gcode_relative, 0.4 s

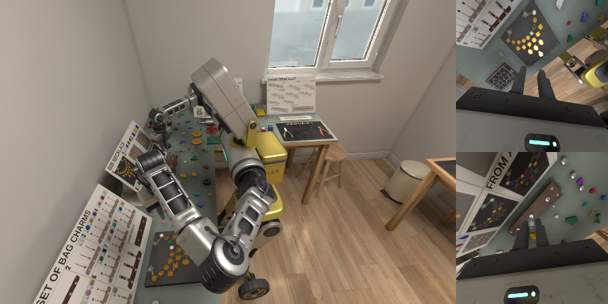R 397 -360 146, 0 -1 -100, -67 -75 1, 14. L 341 214 317, 0 -1 -100, -87 -49 1, 24. Base. Camera 229 641 877, -15 -76 -63, -98 21 -1

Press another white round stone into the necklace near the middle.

T1 G91 G1 X16.5 Y109.7 Z0.4 A0.0 B-0.1 C-1.9 S0.3
